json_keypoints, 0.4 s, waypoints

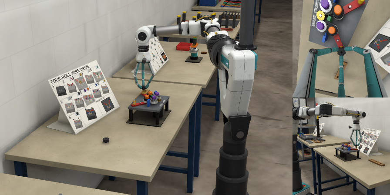R 334 -643 144, 0 0 -100, 85 -53 0, 24, tips 0 -17 199, 16 9 199, -17 10 199. Base. Camera 546 1626 927, -9 -93 -35, -99 10 -1
{"arm": {"points": [333.4, -642.4, 264.2, 315.0, -631.1, 144.2, 352.1, -654.0, 144.2], "thumb": [0.0, -17.0, 198.8], "index": [15.5, 9.1, 199.3], "middle": [-16.9, 10.0, 199.3]}, "base": [0.0, 0.0, 0.000]}

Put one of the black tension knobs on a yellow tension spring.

{"arm": {"points": [333.4, -642.2, 261.7, 321.4, -634.8, 141.6, 345.8, -649.9, 141.7], "thumb": [0.0, -4.2, 195.2], "index": [-2.8, -0.9, 192.7], "middle": [1.1, -0.8, 192.4]}, "base": [0.0, 0.1, 0.000]}
